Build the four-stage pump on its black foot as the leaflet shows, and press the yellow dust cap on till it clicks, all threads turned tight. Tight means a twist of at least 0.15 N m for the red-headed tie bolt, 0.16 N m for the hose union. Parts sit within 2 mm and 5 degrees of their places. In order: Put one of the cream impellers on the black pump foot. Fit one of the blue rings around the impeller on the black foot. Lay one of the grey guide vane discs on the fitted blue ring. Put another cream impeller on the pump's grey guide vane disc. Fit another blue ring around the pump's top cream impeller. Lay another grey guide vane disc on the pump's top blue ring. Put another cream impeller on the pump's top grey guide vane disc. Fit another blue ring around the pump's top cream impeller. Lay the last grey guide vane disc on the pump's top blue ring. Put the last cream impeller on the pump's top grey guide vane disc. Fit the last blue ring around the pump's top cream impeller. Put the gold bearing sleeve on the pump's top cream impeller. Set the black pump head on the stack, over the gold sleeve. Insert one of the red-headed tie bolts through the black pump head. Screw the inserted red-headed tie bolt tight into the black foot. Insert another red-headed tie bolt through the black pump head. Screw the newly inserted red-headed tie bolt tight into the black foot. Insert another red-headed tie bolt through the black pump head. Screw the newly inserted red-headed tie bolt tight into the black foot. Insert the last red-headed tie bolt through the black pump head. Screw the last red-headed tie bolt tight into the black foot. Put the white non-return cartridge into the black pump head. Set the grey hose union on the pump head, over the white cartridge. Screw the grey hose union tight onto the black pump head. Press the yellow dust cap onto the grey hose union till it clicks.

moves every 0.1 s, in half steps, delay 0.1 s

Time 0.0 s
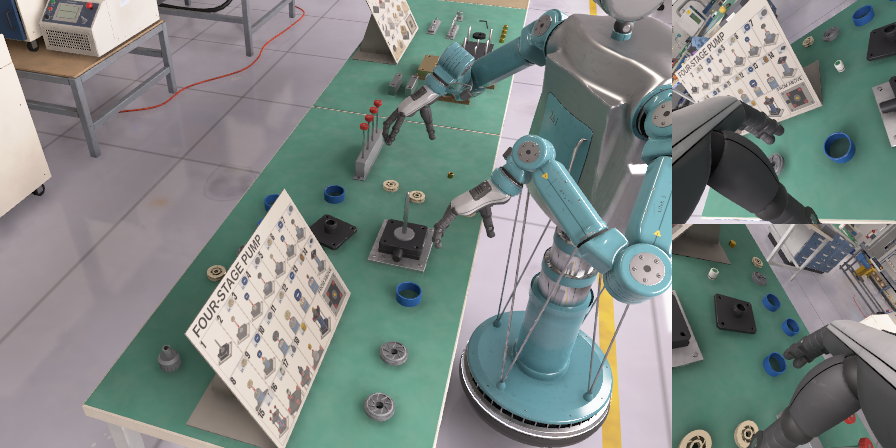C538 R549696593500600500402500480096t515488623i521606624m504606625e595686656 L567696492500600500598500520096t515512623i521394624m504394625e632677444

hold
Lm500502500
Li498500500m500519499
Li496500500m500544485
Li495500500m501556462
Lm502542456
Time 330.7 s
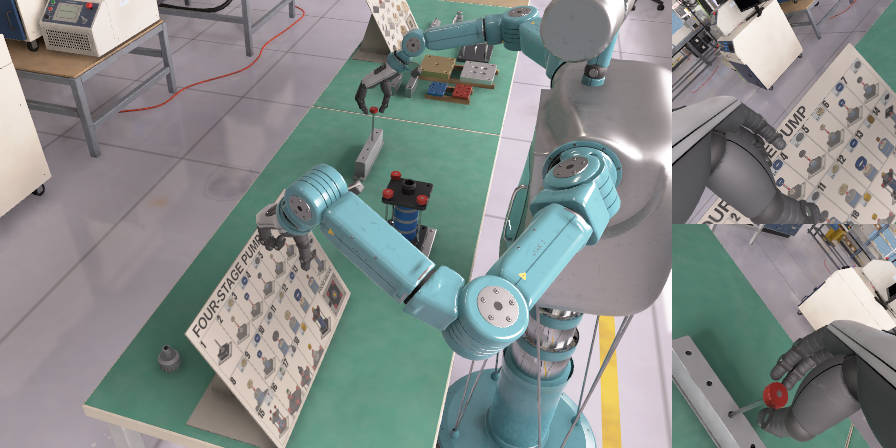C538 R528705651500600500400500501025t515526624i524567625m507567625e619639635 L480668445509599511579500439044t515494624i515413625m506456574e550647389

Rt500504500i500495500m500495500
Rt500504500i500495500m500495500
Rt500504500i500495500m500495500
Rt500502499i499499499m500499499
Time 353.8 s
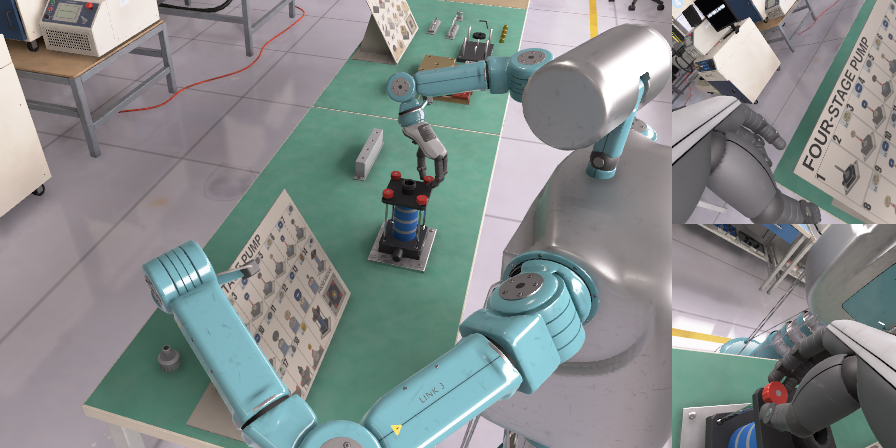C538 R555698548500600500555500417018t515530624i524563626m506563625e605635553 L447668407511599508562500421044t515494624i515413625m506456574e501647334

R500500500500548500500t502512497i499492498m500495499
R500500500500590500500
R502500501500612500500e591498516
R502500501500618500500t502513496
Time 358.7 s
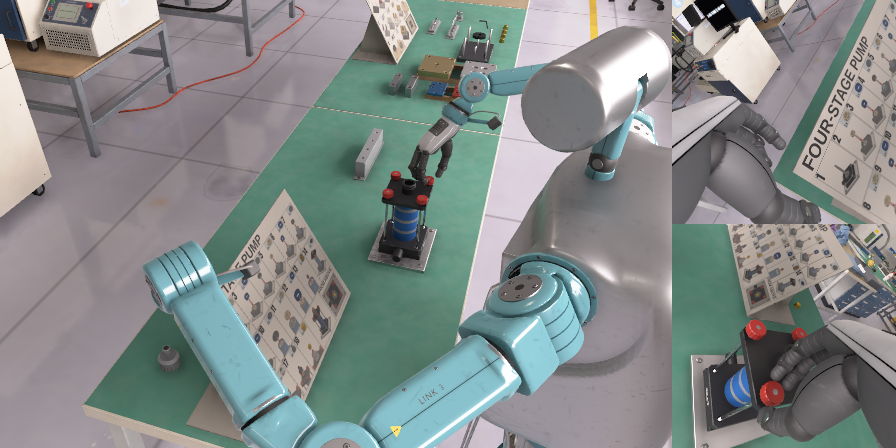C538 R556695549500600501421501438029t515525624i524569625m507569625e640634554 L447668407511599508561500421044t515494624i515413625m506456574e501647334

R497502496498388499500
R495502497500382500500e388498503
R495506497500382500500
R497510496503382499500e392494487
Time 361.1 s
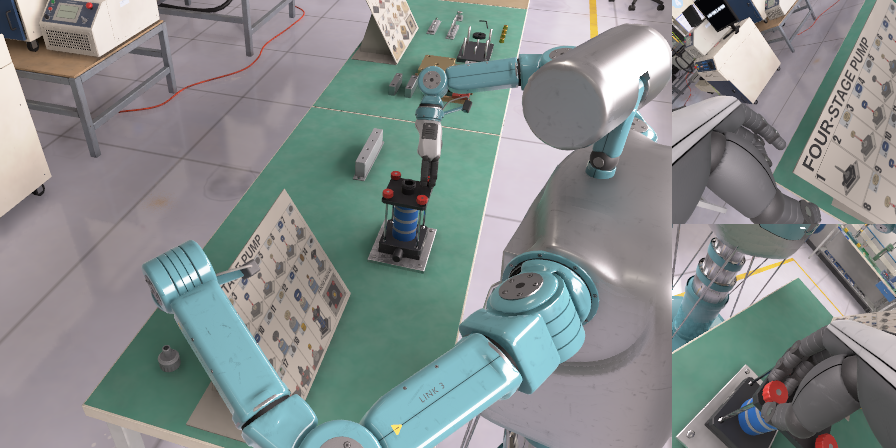C538 R555698549501600501460501409016t515531624i524563625m506561624e628634556 L447668407511599508561500421044t515494624i515413625m506456574e501647334

R503500499499610502500
R503500499499600502500
R503500499499590502500
R504500497499582502500
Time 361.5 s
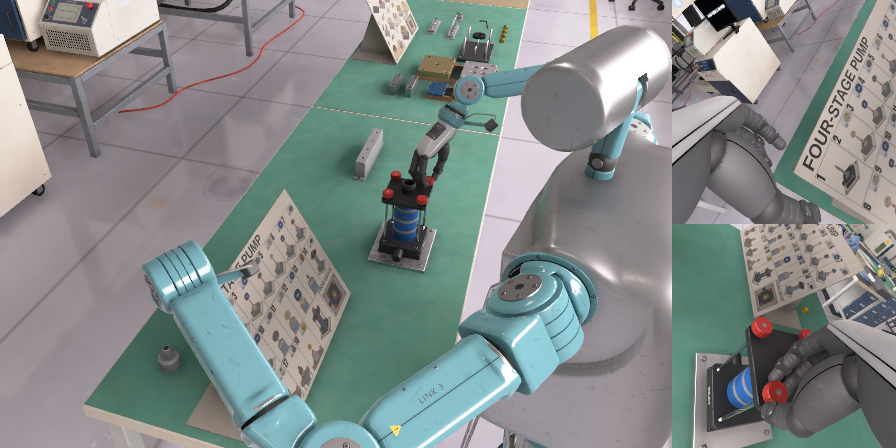C538 R556698549501600500408501462016t515531623i524563625m506562625e646634553 L447668407511599508562500421044t515494624i515413625m506456574e501647334

R504500497500578500500
R502500496500576500500
R502500496500576500500
R502500496500576500500
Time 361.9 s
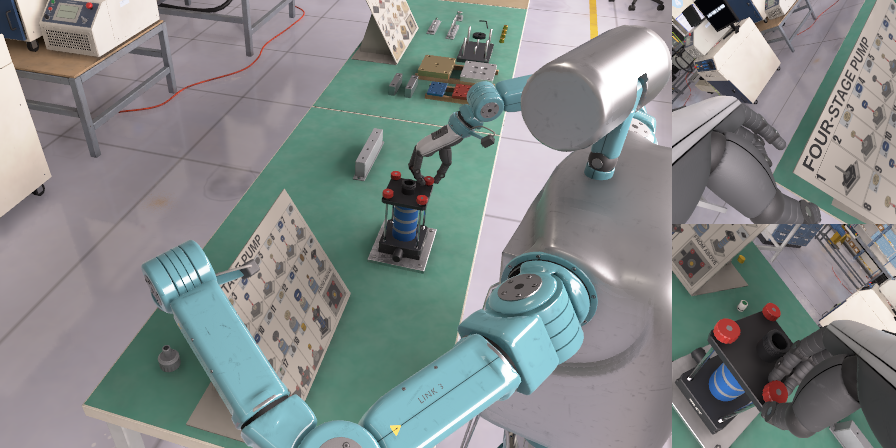C538 R556698549500600499402500518016t515531623i524563625m506562625e651635552 L447668407511599508562500421044t515494624i515413625m506456574e501647334

R500500496500580500500
R500500496501590498500
R500500496501600498500e420484519
R497500496503610499500
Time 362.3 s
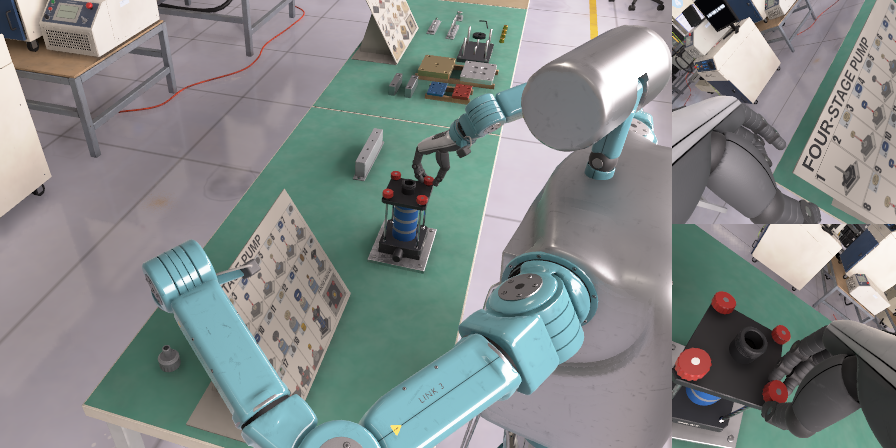C538 R556698548500600499433501575016t515531623i524563625m506562625e641634554 L447668407511599508562500421044t515494624i515413625m506456574e501647334

R497500496503616499500
R497500496503618499500e375496503
R497500496501618498500
R497500496501618498500e391490484
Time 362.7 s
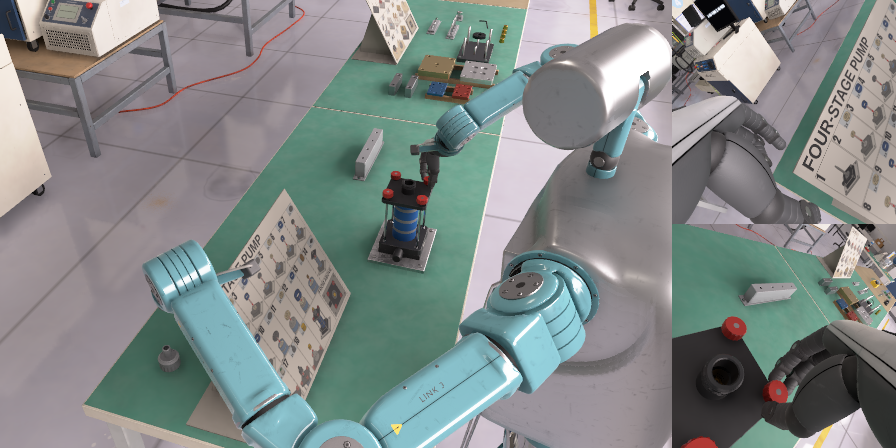C538 R556698548499600499514501599016t515531623i524563625m506562625e616633555 L447668407511599508562500421044t515494624i515413625m506456574e501647334

R496500498502610496500t504515496i498491497e407464479
R496500498502570496500
R498500499501526498500e477486493
hold
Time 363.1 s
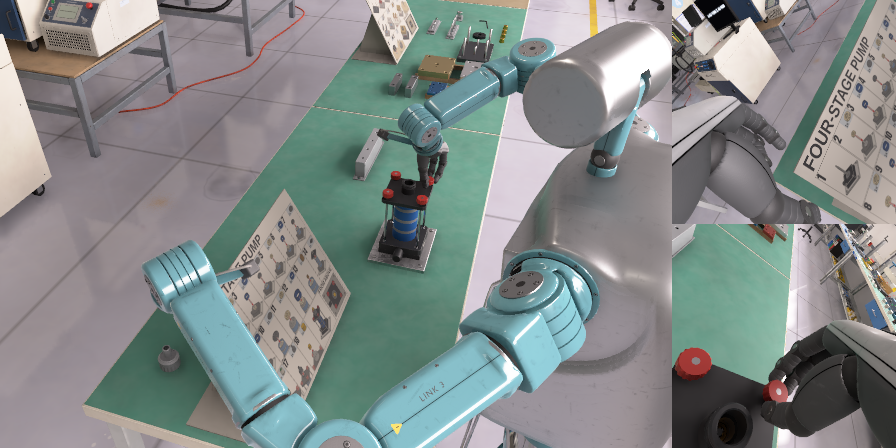C538 R556698548500600500562500578016t516531624i524563625m506561625e604629552 L447668407511599508562500421044t515494624i515413625m506456574e501647334

hold
Rt501512497i499493498m500494498
R498500499t500504499i500498499m500498499
R498498499500500500500t500499500i500501500m500501500
R498496499500492500500t500499500i500501500m500501500
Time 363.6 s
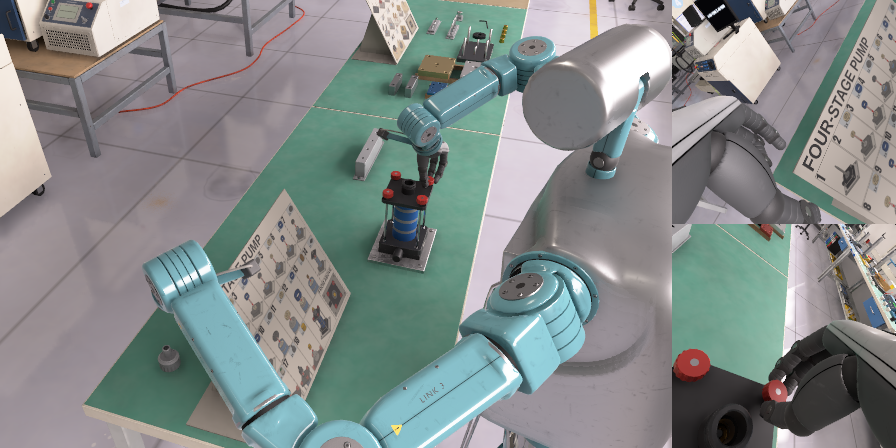C538 R556698548500600500562500578018t516531624i524564625m506562625e603628552 L447668407511599508562500421044t515494624i515413625m506456574e501647334

R499492502500452500500t500498500i500501500m500501500
R499488502500408500500t500497500i500502500m500502500
R502488501500386500500t500496500i500503500m500503499e587486516
R503492499500382500500e606492512
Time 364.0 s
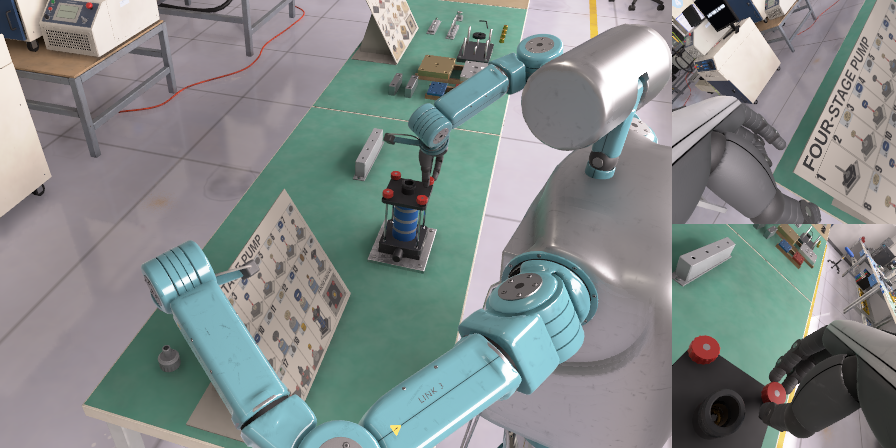C538 R556696548500600500521500598023t516528624i524567625m506565625e615626554 L447668407511599508561500421044t515494624i515413625m506456574e501647334

R503496499500382500500i500501500m500503500e626510505
R502498501499384502500t500499500
R504502502499390502500i499501500
R502502501500398500500m500501500
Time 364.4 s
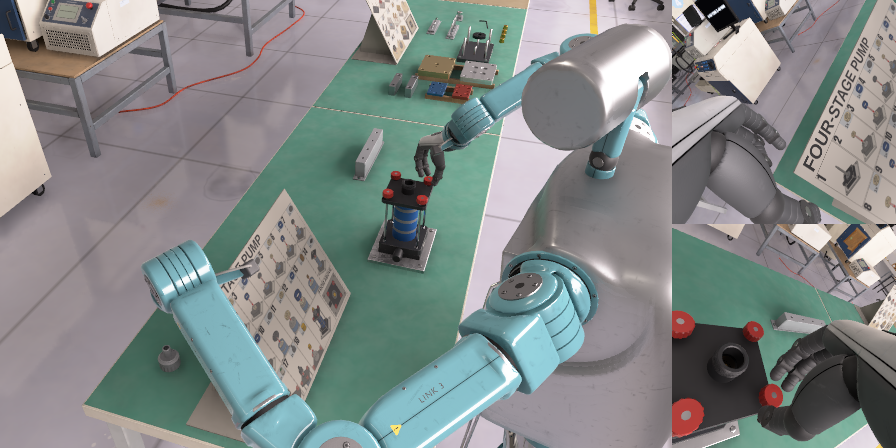C538 R556695548500600500439501579028t516525624i524568625m506568625e640630554 L447668407511599508561500421044t515494624i515413625m506456574e501647334

R501500503500408500500t500499500m500501500
R503500504497416501500
R503500504497422501500
R502500505499424502500
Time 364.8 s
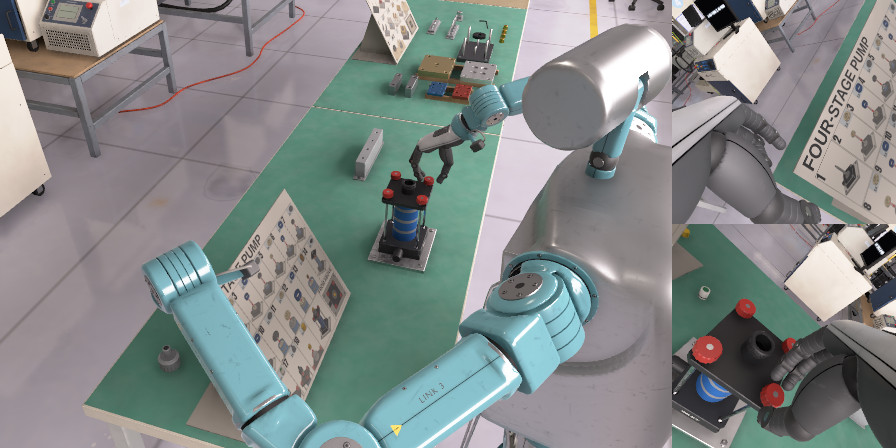C538 R557696548501600500403501523029t515525624i523569625m506569625e651634551 L447668407511599508562500421044t515494624i515413625m506456574e501647334

R500500504500424500500
R498500504500424500500
R498500504500420500500e461502509
R496500503500412500500
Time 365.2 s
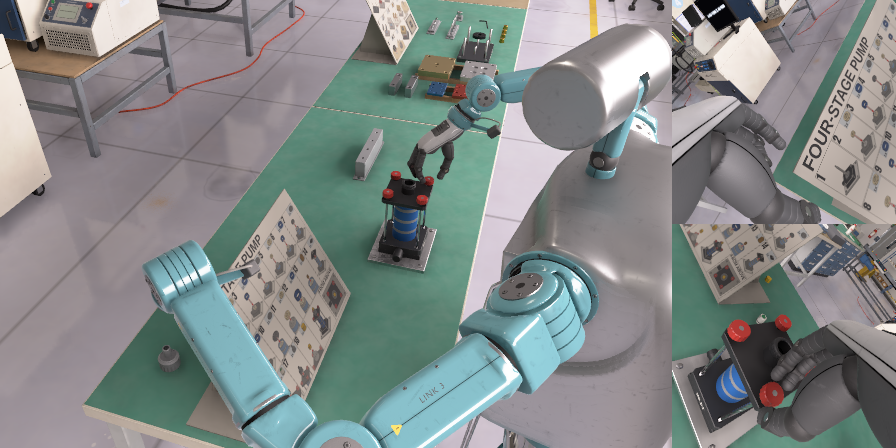C538 R557695549501600501405501468029t515525624i523569625m506569625e647633553 L447668407511599508562500421044t515494624i515413625m506456574e501647334

R497500501498402499500e426510516
R496498498499392502500
R496502495499386502500
R496504495500382500500e384500503
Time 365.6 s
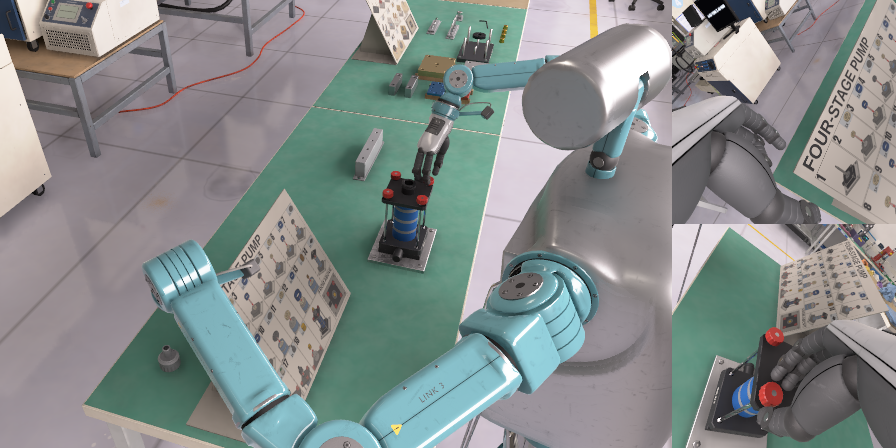C538 R556695549499600500453500412029t515525624i523569625m506569625e629635556 L447668407511599508562500421044t515494624i515413625m506456574e501647334

R497508496501380498500
R498510499503380499500e392496487
R500514500503390499500e410492483
R500508500504430497500
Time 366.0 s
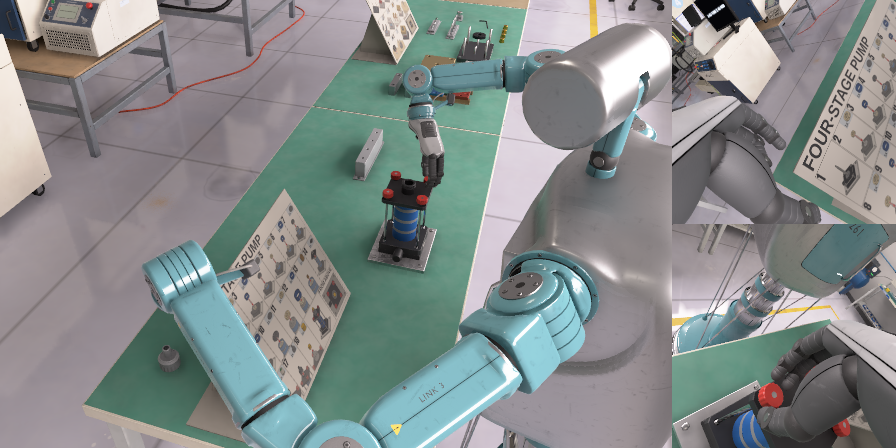C538 R555697548499600499537500407029t515525624i523569625m506569625e607635554 L447668407511599508562500421044t515494624i515413625m506456574e501647334

hold
R504502502501496498500
hold
hold
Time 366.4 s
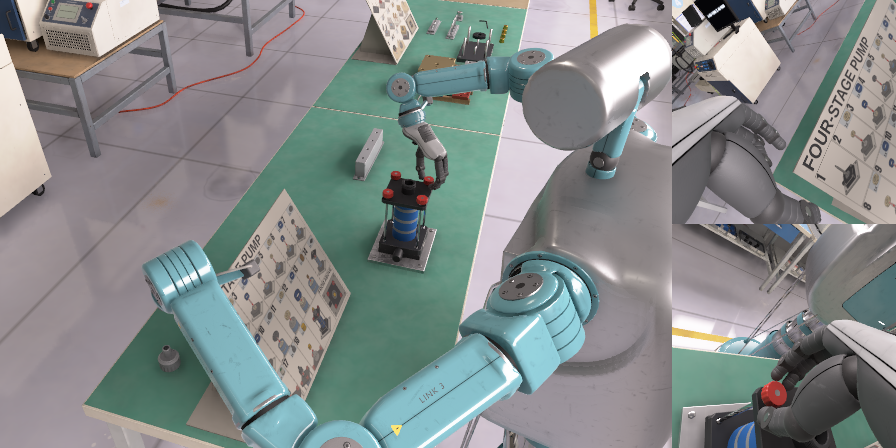C538 R555698548500600499556499417029t515525624i523569625m506569625e604635553 L447668407511599508561500421044t515494624i515413625m506456574e501647334

hold
hold
Rt500504500i500496500m500495500
hold
hold
